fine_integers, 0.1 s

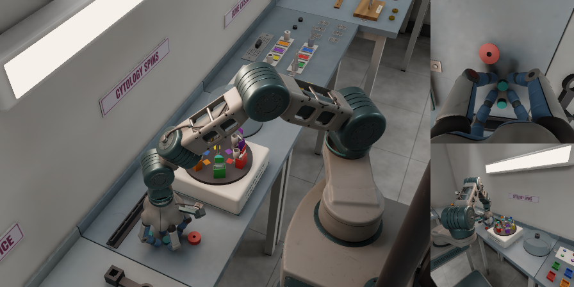R 472 152 19, 0 0 -100, 57 82 0, 35, tips 0 -27 158, 27 0 158, 0 27 157, -27 0 158. Base. Camera 25 736 1055, 33 -64 -69, -89 -45 -1
47167,15176,1859,-9461,-29930,-1,3456,0,-2666,15769,2698,0,15753,0,2690,15732,-2698,0,15753,0,0,0

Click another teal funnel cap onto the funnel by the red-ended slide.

47173,15191,1574,-9459,-29941,-20,3436,0,-2672,15766,2686,0,15757,0,2747,15727,-2622,0,15745,8,0,2
